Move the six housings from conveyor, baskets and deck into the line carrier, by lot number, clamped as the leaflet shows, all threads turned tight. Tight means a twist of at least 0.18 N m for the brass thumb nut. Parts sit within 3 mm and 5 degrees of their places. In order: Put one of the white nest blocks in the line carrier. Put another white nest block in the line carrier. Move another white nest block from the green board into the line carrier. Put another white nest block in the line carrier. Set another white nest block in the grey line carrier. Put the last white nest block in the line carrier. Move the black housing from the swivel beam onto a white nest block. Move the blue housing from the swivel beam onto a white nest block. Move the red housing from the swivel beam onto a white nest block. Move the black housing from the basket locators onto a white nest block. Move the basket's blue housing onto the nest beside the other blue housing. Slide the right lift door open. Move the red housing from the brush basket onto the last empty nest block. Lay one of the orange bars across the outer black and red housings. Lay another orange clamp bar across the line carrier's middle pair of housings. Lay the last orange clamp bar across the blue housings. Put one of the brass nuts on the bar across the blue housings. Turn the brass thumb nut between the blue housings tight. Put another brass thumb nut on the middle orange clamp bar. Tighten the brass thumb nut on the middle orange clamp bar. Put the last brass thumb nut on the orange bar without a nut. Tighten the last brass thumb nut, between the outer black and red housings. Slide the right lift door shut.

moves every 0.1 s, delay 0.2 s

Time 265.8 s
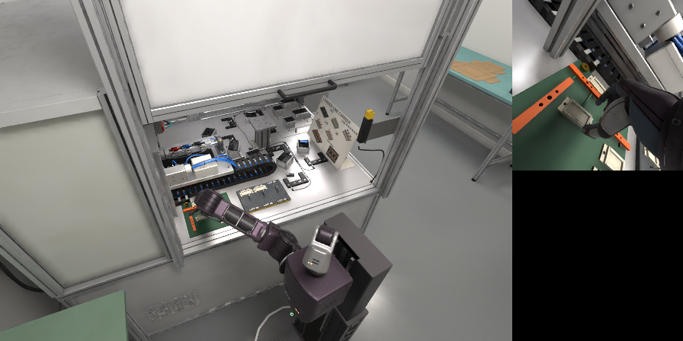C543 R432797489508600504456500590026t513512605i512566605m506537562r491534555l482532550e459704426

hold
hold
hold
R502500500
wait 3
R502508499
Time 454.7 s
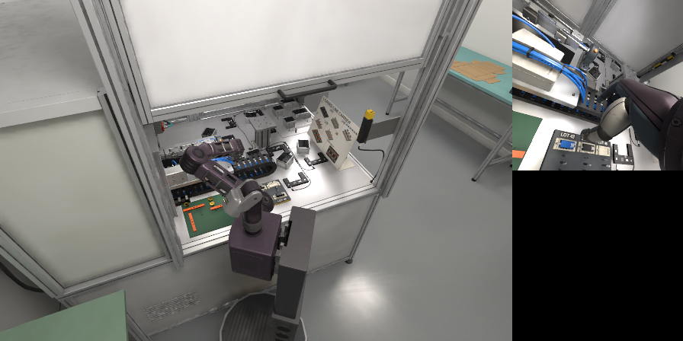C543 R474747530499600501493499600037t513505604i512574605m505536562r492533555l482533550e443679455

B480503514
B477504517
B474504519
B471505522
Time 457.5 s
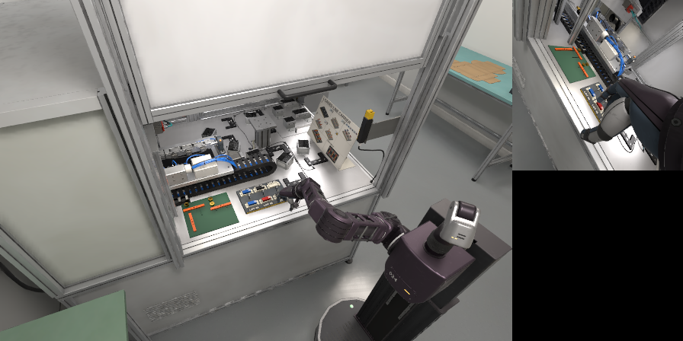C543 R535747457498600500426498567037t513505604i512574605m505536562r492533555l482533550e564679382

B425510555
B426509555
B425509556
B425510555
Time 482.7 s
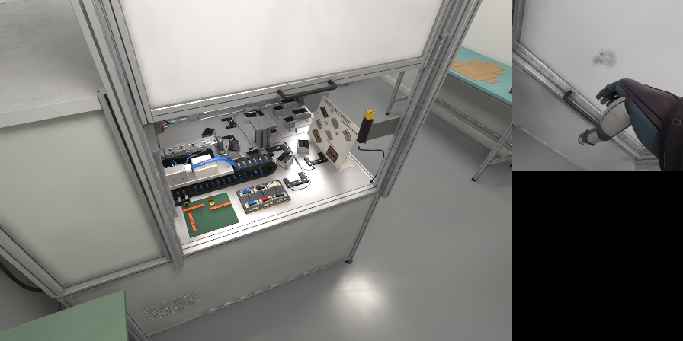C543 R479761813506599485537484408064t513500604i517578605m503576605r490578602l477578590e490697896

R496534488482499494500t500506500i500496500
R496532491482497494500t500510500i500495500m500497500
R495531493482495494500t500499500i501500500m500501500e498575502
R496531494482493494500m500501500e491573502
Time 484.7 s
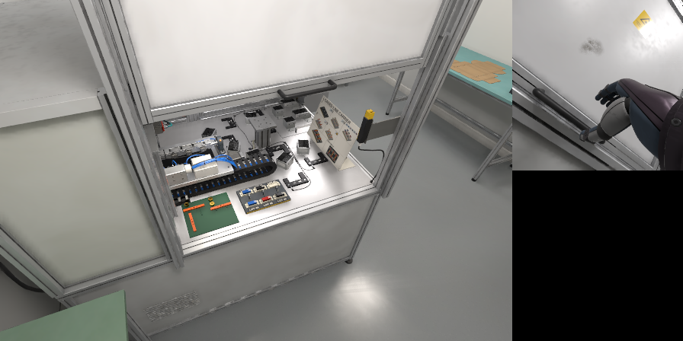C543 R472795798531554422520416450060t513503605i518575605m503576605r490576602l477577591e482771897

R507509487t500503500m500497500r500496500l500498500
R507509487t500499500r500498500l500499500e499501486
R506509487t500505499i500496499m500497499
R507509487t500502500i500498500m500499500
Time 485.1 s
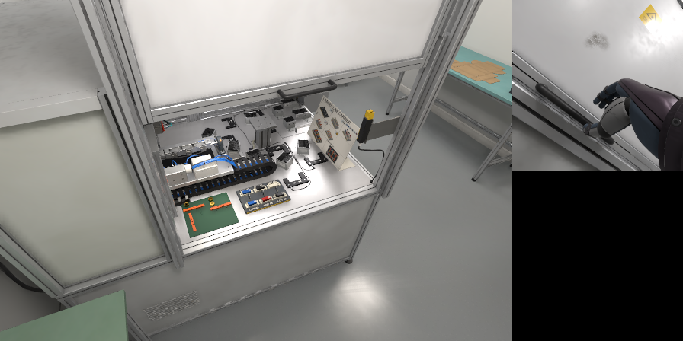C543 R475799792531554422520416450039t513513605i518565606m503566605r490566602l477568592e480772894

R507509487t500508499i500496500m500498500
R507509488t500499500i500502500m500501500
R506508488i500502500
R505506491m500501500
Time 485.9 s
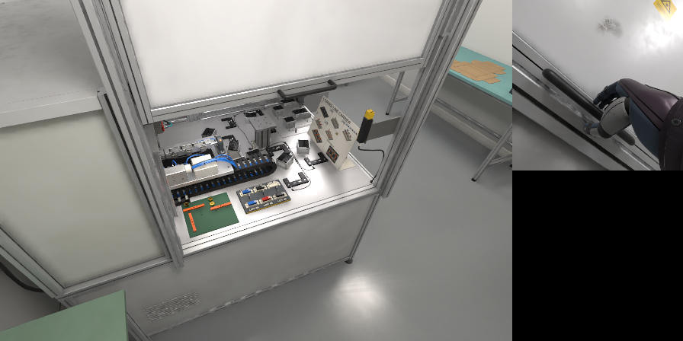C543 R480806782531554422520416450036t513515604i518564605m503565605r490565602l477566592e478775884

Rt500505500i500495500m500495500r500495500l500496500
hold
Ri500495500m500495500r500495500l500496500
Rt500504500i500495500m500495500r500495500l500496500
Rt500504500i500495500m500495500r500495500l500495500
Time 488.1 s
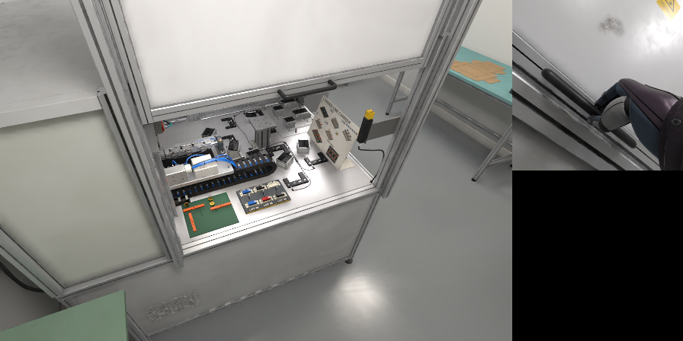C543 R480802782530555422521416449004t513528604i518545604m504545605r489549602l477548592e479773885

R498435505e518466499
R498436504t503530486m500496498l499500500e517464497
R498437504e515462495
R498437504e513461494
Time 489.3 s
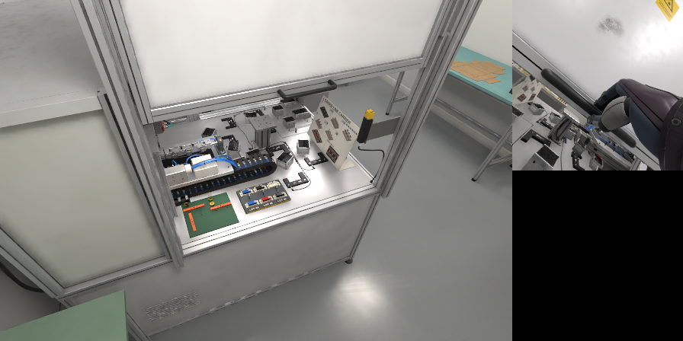C543 R480731782531555422521416449005t513529604i517546605m504546605r490549602l477548592e494724883

R497437504e492453504
R497436504e489453505
R497436504e487455506
R497437504l499497499e485457506
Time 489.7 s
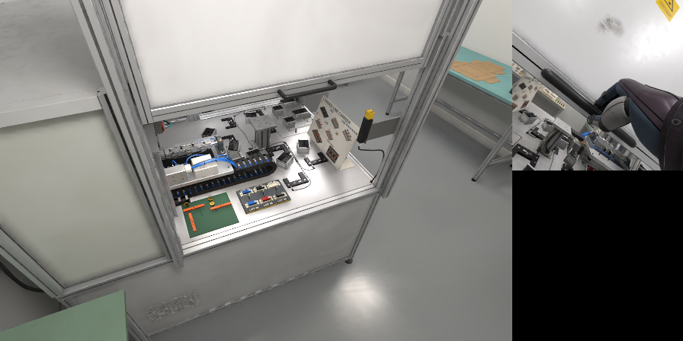C543 R480712782531555422521416449005t513529604i517546605m504546605r490549602l477548592e493710884

R497436504e483458506
R497436504e480460506
R497436504e478461506
R497436504e476463505
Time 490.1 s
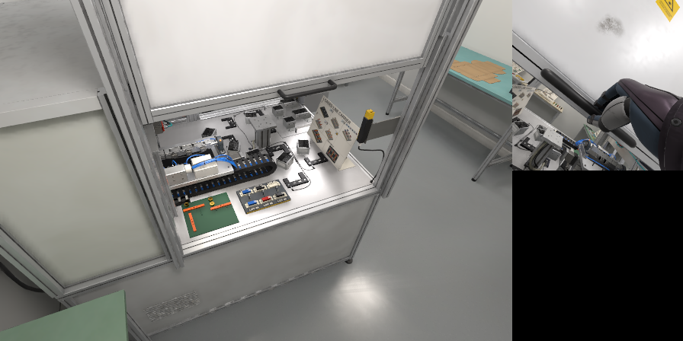C543 R480686782531555422521416449004t513528604i517545605m504546605r490548601l476547592e485689887

R497436504e474465504
R497435504e473467502
R497436504i500490496m500497499l501498500e472469499
R497438504e473473497
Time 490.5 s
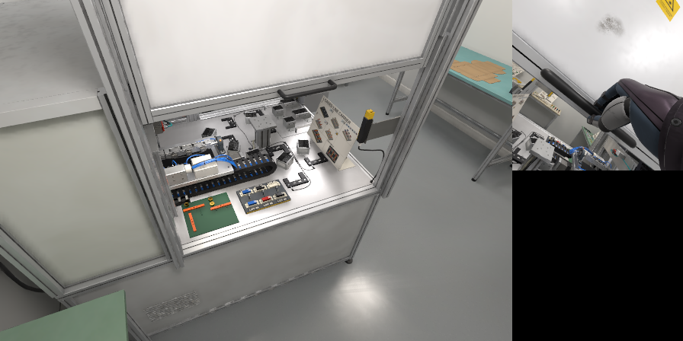C543 R480664782531555422521417449004t513528604i517545605m504546605r490548601l476547592e475675889

R496442504e475479493
R497452504i500490496l500497499e480485492
R497463504m500497498e486490492
R497477504e493495494
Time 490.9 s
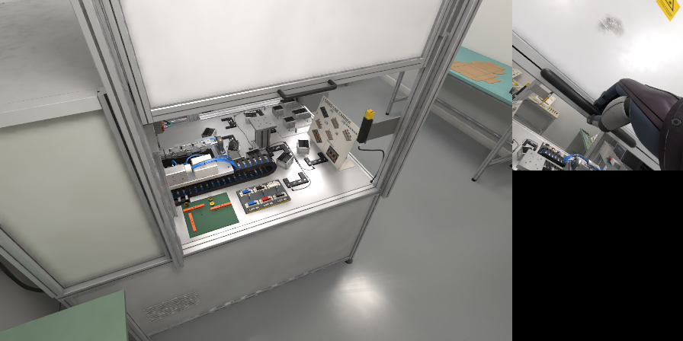C543 R480643782530555422521416449004t513529604i517546605m504546605r490549602l477548592e466666887

Re497499497
Rr500496498
Rt503529486i499490496
hold
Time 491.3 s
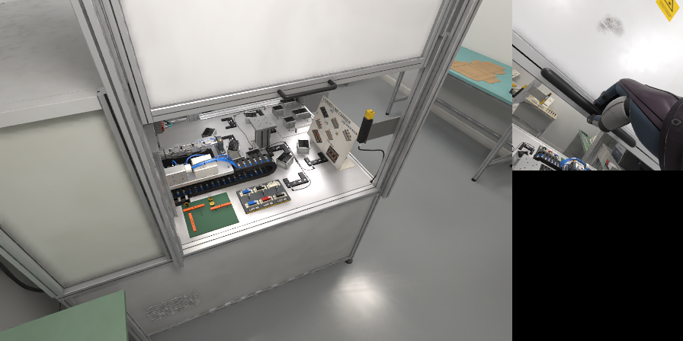C543 R480639782530555422521416449004t513529604i518546605m504546605r490549602l477548592e464665886

R496495504500500500500
hold
hold
hold
R497498503t501518493i500494498m500498499r500498499l500498500
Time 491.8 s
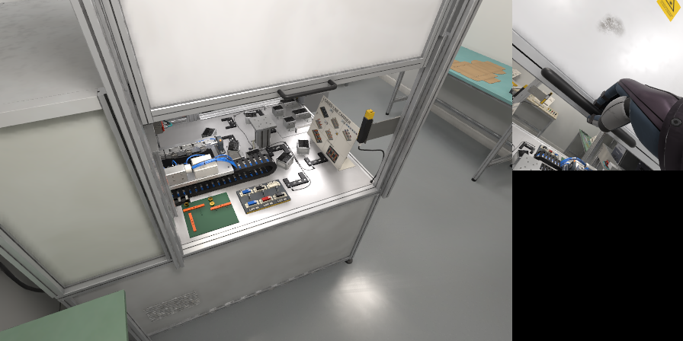C543 R480639782530555422521417449004t514529604i518546605m504546605r489549601l477548592e464665886

Rt500503499i500499500m500499500r500499500l500499500
Rt500498500i500502500m500502500r500502500l500502500
R497498502t500496500i500503500m500504500r500503500l499504500
Rt499493500i500508500m500509500r500505499l499509500
Rt499485499i500516499m500518499r500515500l500514500
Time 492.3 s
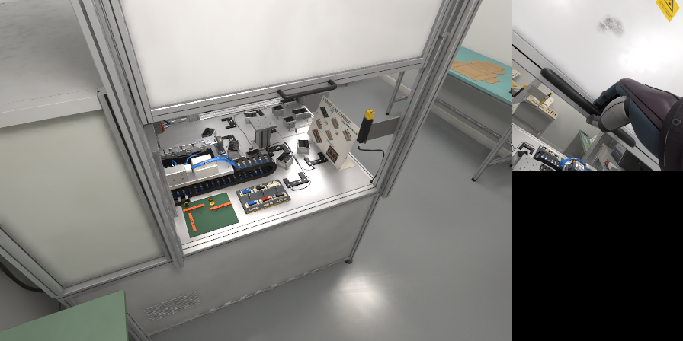C543 R479639782530555422521416449007t514527604i518548606m504547606r489550602l477549592e464665886

Rt499488500m500514500r500511501l500510500
Rt499494500i500509500m500508500r500508501l501508499
Rl500504499
Rr500501500
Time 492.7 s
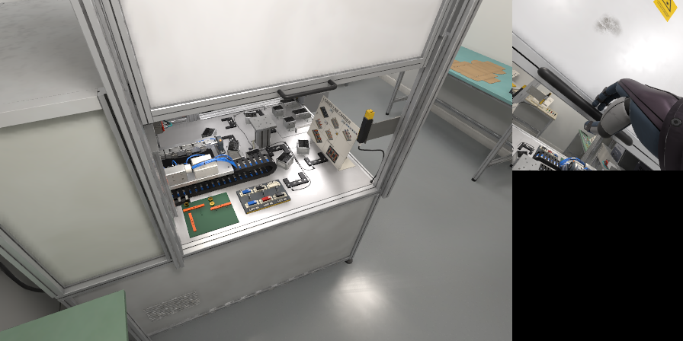C543 R478638782530555422521416449036t513514604i518563605m504564605r489563602l477562592e464665886

R498497505500500499500
R496492513
R493491522
R491498530503500501500
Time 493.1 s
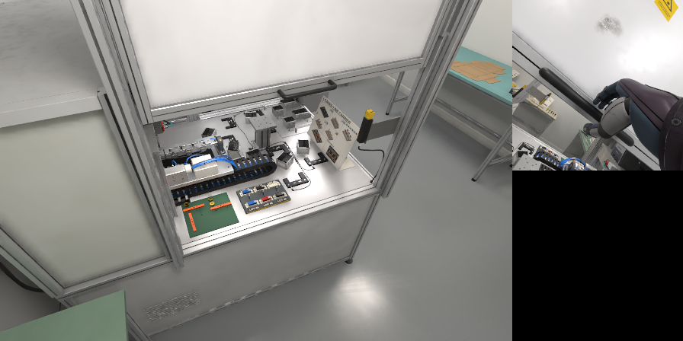C543 R479638782531555422520416449037t512515604i518564606m504564606r489564602l477565592e464665886

R492513530507500503500
R496532522510500504500e514510517
R500547514511499505500e524520508
R503554510512499505500e530527501
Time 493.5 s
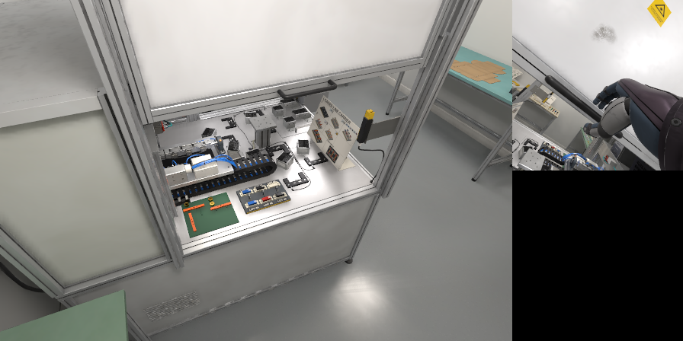C543 R476638792530558424521419446036t512515604i518564606m504564606r489564602l477566592e464664894

R503553510512500505500e526525501
R502553512513500505500e524526500
R501552513513499505500e520523501
R501552511512499505500e518523500
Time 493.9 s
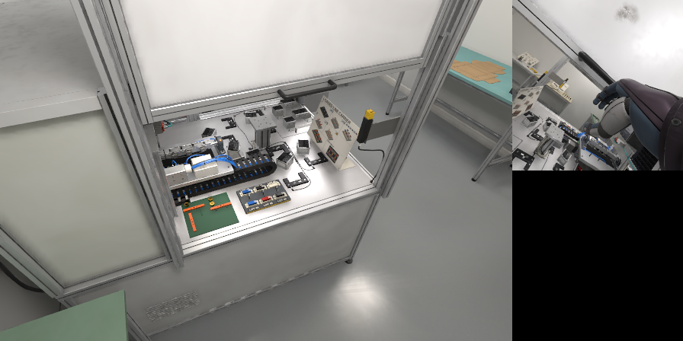C543 R476659797526571435526430434036t512515604i518564606m504564606r489564602l477566592e475674897

R502553510512499505500e518525498
R502554510513500506500e516525499
R501553511513500506500
R501552511512499505500
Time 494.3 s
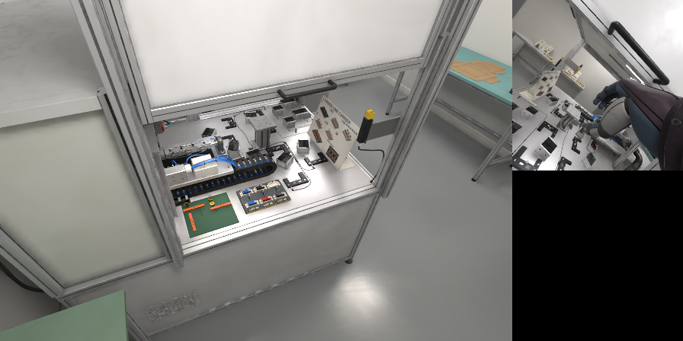C543 R477681802522582448531443424036t512515604i518564606m504564606r489564602l477566592e483684897

R501553512512499505500e512523500
R502553511512500505500
R502553510513500505500
R502554511513499505500
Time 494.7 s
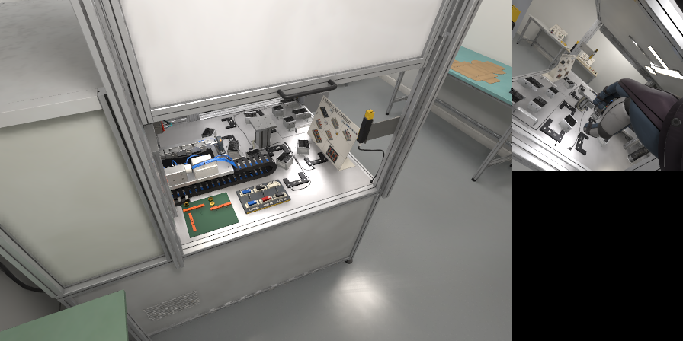C543 R478706807515592465536462415036t512515604i518564606m504564606r489564602l477566592e489695898

R501553511512499505500
R501553511512499505500
R502552510512500505500
R501550510511500505500e503512499
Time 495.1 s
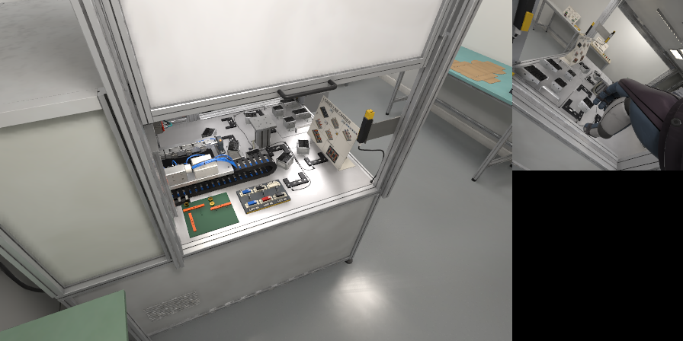C543 R479726811510597479538477410036t512515604i518564606m504564606r489564602l477566592e491702898

R501544509510500504500e501503500
R501535508508499503500e501503499
R500524506506499503500e501505496
R499512503
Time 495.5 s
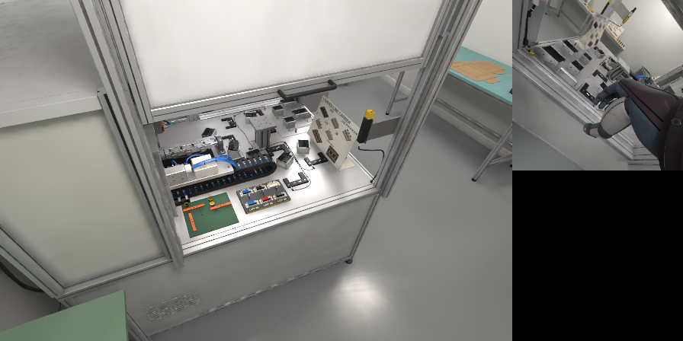C543 R479748815503600497540496408036t512515604i518564606m504564606r489564602l477566592e493708897

hold
hold
hold
hold
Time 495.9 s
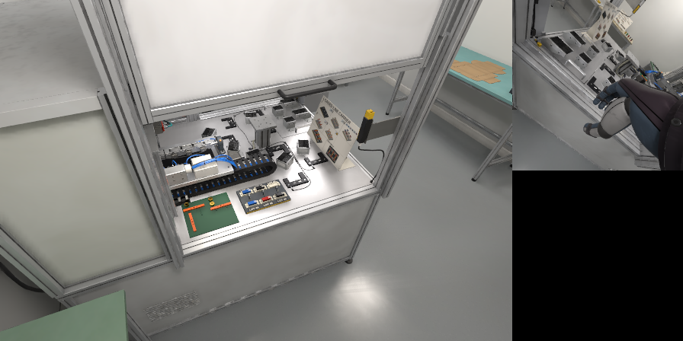C543 R479753816501600500540500408036t512515604i518564606m504564606r489564602l477566592e493709897

hold
B500497499
B499491496
B497483493
B495475489
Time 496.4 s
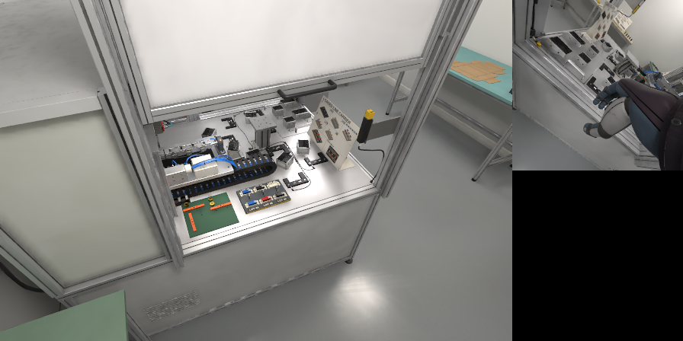C543 R479753815501600500540500408036t512515604i518564606m504564606r489564602l477566592e493709895

B494468486
B493461483
B493456481
B492451479
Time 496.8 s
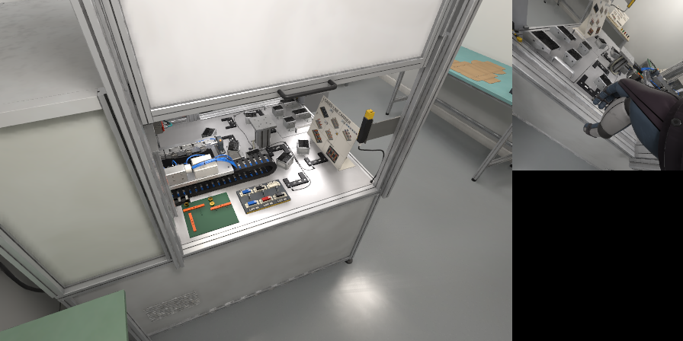C543 R472753797501600500536500407036t512515604i518564606m504564606r489564602l477566592e490709877

B490446477
B489443476
B489440475
B489439474
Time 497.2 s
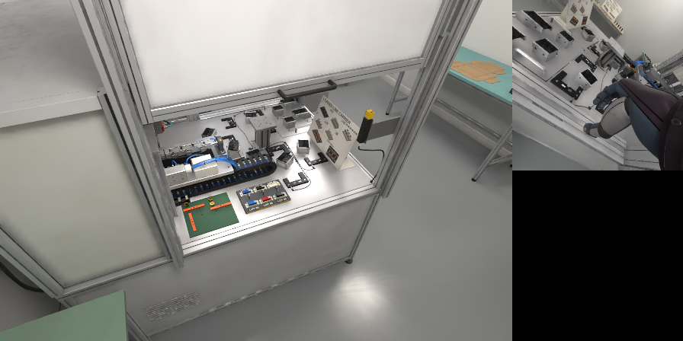C543 R462753773501600500531500405036t512515604i518564606m504564606r489564602l477566592e485709856

B489439473
B488440474
B489441475
B490444476
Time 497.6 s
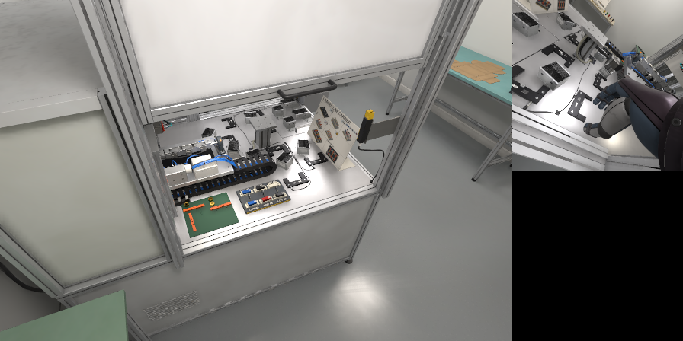C543 R445753741501600500523500403036t512515604i518564606m504564606r489564602l477566592e475709822

B490446477
B491450479
B492455481
B493462483
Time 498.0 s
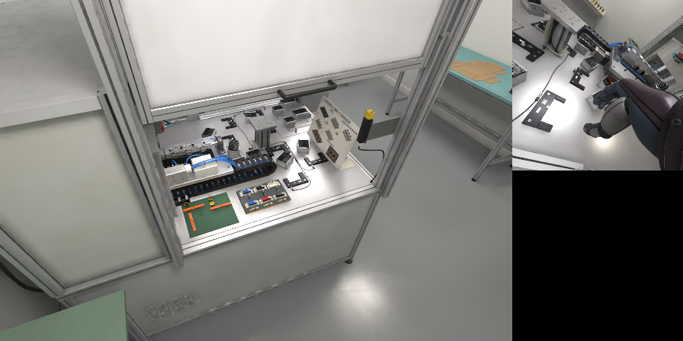C543 R426753711501600500515500401036t512515604i518564606m504564606r489564602l477566592e461709785

B494469486
B496476489
B497482493
B499490496
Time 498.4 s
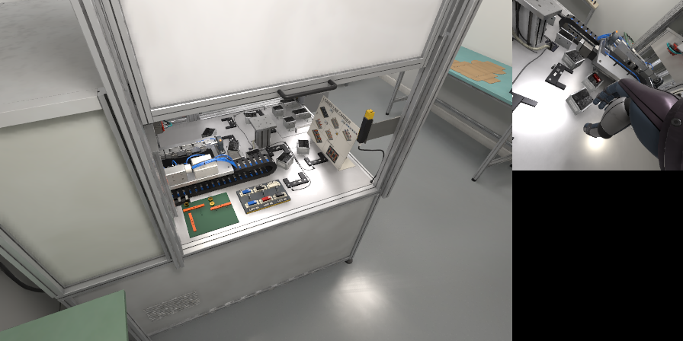C543 R415753695501600500511500401036t512515604i518564606m504564606r489564602l477566592e453709769

hold
hold
hold
hold
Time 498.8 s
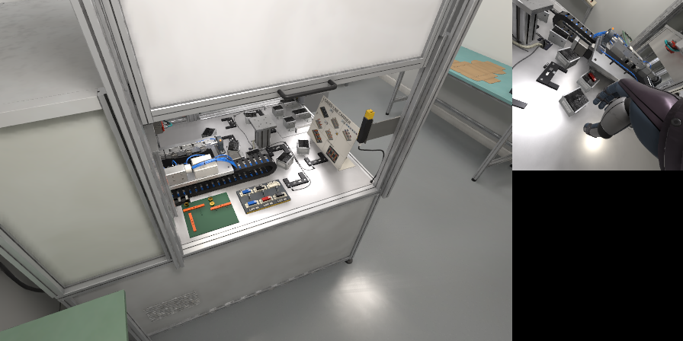C543 R413753693501600500510500400036t512515604i518564606m504564606r489564602l477566592e452709765

hold
Rm500499500
Rt500495501i499506501m500493497r500496499
Rt500486501i497516501m500481484r501484491l502489498
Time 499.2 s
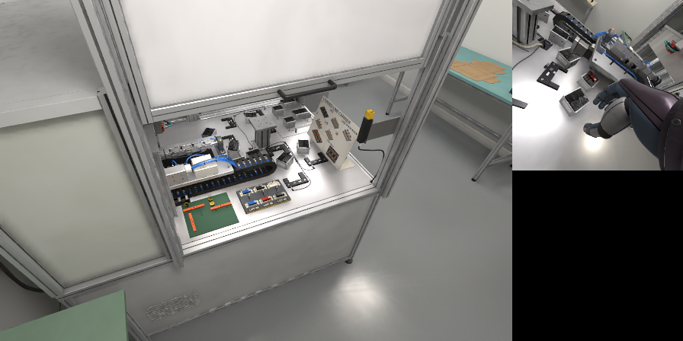C543 R413753692501600500510500400036t512515604i518564606m504564606r489564602l477566592e452709765

Rt500479500i495521499m501475468r502470471l505472486
Rt501480498i496519497m502481463r502474462l505469471
Rt500487498m501491473r502487464l503479463
Rm500499489r501497482l501493474
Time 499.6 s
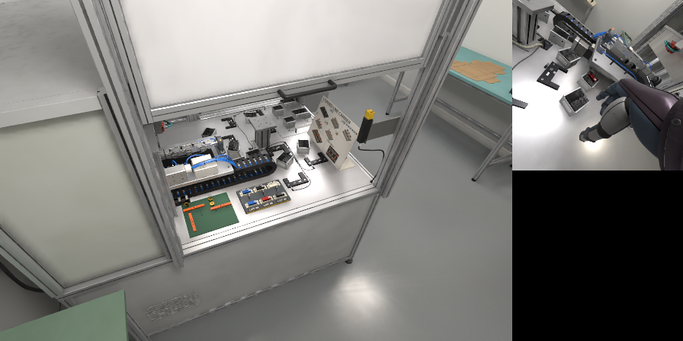C543 R413753693501600500510500400050t512499605i514582606m504541583r491540584l481546585e452709765

Rm500500496l500500486
Rm500500498r500500498
R500500499499499501500t500508501i499490501r500501497
R501503494498496502500t500509501i499488501
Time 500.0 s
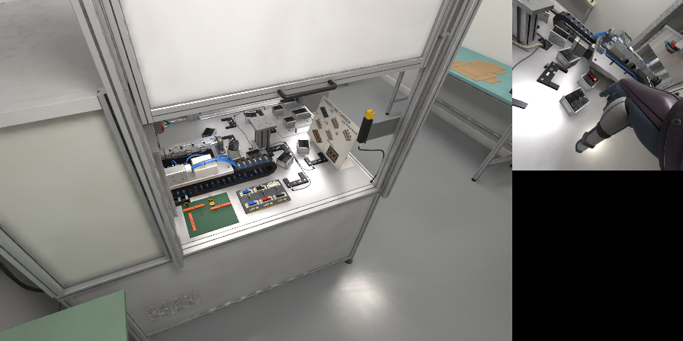C543 R413753693501600500510500400060t512490603i513589604m505537564r492533558l482533552e452709765

R502506487496492504500i500492501
R502509481495489505500t500505500i500495500
R503511477494487506500t500505500
R503512474493485507500t500507501i500492501l500500499
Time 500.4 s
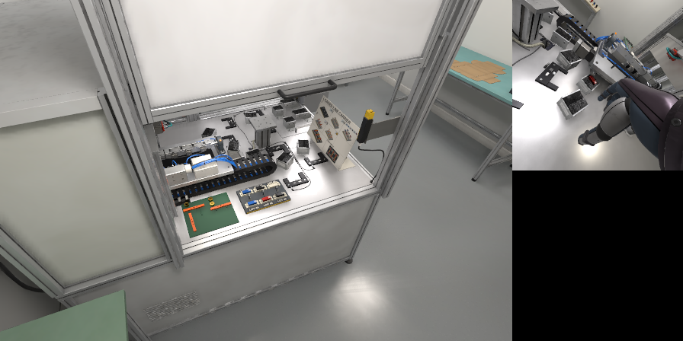C543 R414755687496600495520496402046t512499604i512578605m505537562r492534556l482533551e451712762

R503513473492484507500t500503500i500499500
R503513473492484507500
R503513473492484507500
R503513473492485507500e491512481
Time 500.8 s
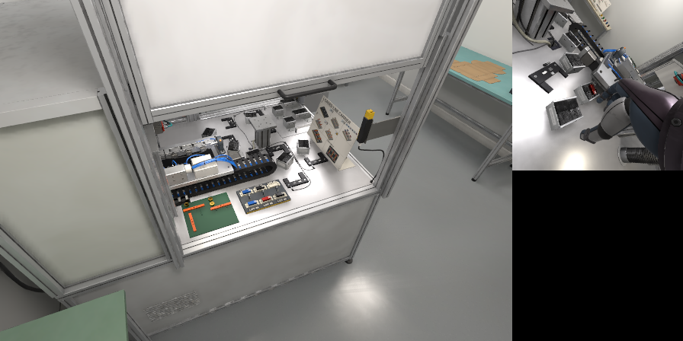C543 R415761676488598484541490409039t513504605i512574605m505537562r492534555l482533550e449720754

R503514473492485507500e489505480
R503513473492485507500e490509482
R503513473492484508500
R503513473492484508500
